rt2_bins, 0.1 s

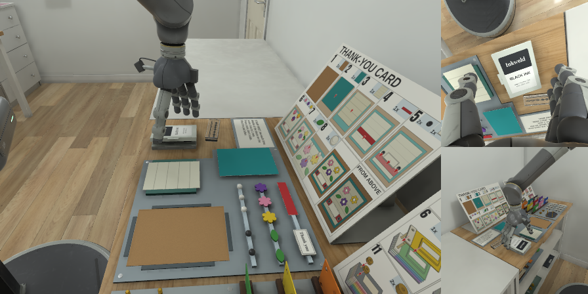R 544 -14 67, -8 -2 -100, 68 73 -6, 152, tips 0 -91 176, 30 89 178, 0 89 178, -30 89 179. Base. Camera 373 -653 436, 36 73 -57, 90 -43 2

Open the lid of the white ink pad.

0 127 124 128 132 129 93 0 128 128 128 128 128 128 128 128 128 128 128 128 128 128 128
